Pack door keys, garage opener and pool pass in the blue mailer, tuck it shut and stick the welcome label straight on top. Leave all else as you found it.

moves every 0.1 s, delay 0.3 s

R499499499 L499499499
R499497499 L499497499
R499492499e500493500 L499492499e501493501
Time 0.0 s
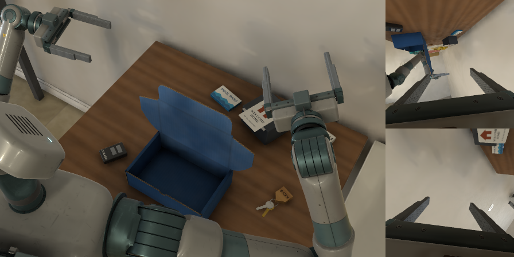C554 R558691438502509600406533499128e577762342 L432730496595507470530496595128e342775453

R498484499e500486501 L499485499e501485500
R498476499e500478501 L499477499e501477500
R498469499e501471500 L498470499e501472501
R499465499e503466500 L498465499e501469503
R499467499e503467500 L499466499e501469503
R499470499e502470500 L499469499e501471502
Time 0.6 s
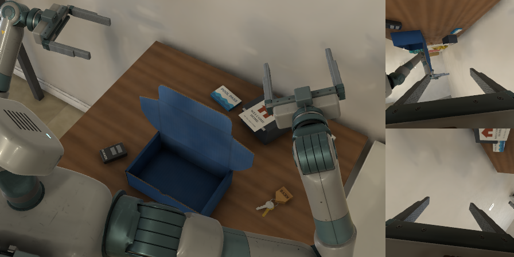C554 R558686438502509600405533499128e578755342 L432725496595507470530496595128e342769453

R499474499e500475500 L499474499e501474500
R499473499e499475500 L499474499e501474500
R498471499e500473501 L499473499e501473500
R498471499e500473501 L499472499e501472500
R498471499e500473500 L499471499e501472500
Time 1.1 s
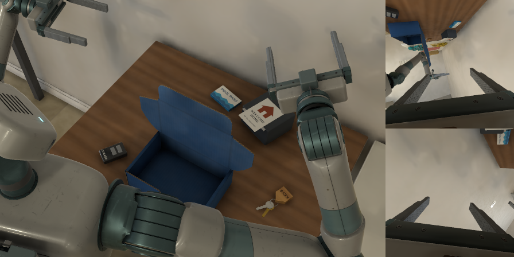C554 R558673438502509600405533499128e578742342 L432712496595507470530496595128e342758454

R499471499e500473500 L498471499e501472501
R499473499e499475500 L498473499e501473500
R499473499e499475500 L498474499e501473500
R498477499e497479501 L499477499e501475498
R498482498e496485501 L499482499e501480498
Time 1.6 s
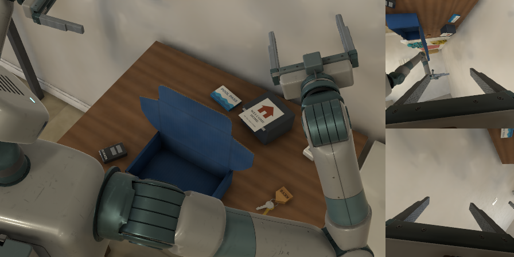C554 R558662438502509600405533499128e578731342 L432700496595507470530496595128e342746454

Le501488499
hold
hold
hold
hold
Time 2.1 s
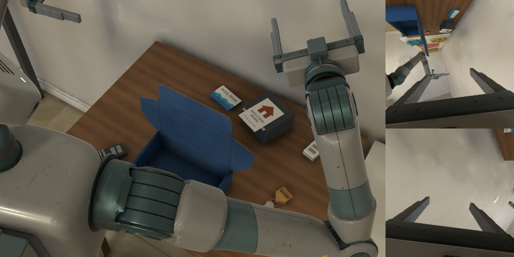C554 R558654438502509600406533499128e577725342 L432693496595507470530496595128e342739453

hold
R499498499 B497497500
B489491501
B478482503
B467473504
B458465504
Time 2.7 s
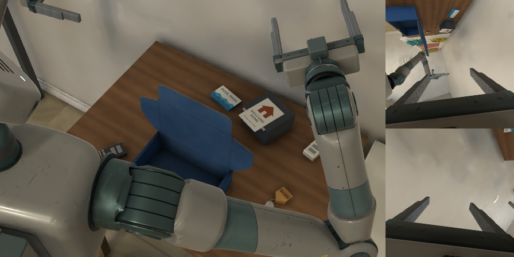C554 R558654438502509600406533499128e578725340 L432693496595507470530496595128e343739451

B452460505
B450458506
B451459506
B455462505
B461468504
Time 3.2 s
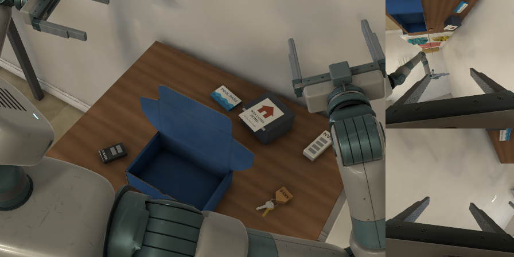C554 R568654416500508600406533497128e590725318 L441693473596507471529496596128e353739426

B470475503
B480484502
B491493501
hold
hold
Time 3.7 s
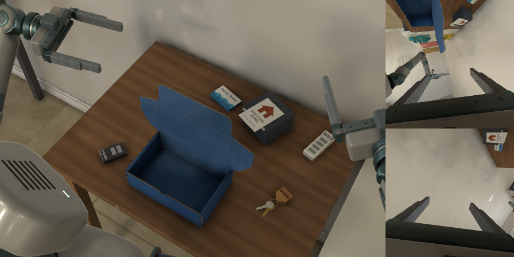C554 R579654395498508600406533496128e601725300 L451693449596507473528495596128e363739404

hold
hold
hold
hold
hold
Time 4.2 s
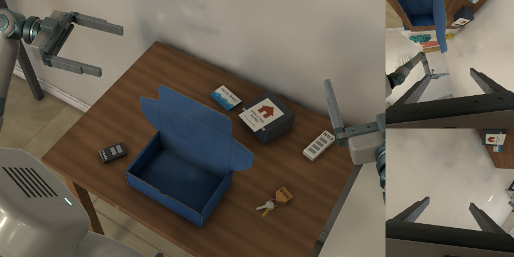C554 R579654395498509600406533496128e601725299 L451693450596507473527496596128e363739403

hold
hold
hold
hold
R493499510499491504500
